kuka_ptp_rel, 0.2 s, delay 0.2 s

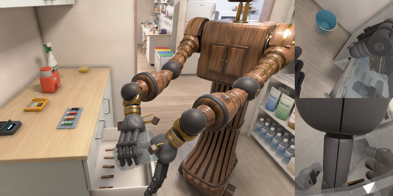R joints 63 -9 33 -153 62 161, 854 -4 467, 49 53 -69, 75 16 65, 69, tips 0 -45 144, 23 40 145, 0 42 146, -23 44 147. L joints 64 -10 30 21 -60 85, 856 18 441, 49 -45 -75, -24 -89 38, 126, tips 0 78 143, 23 -74 147, 0 -74 147, -23 -74 147. Torso joints 722. Camera 1178 305 922, -69 -56 -46, -64 77 2

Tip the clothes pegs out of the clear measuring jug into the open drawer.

R: PTP_REL {A1 0.46, A2 0.61, A3 -1.44, A4 1.30, A5 -0.62, A6 -1.23}
R: GRIP(53.9)
L: PTP_REL {A1 -1.06, A2 0.50, A3 2.35, A4 1.58, A5 -1.28, A6 -1.28}
L: SET_thumb({thumb_x 0.0, thumb_y -1.1, thumb_z 0.8})
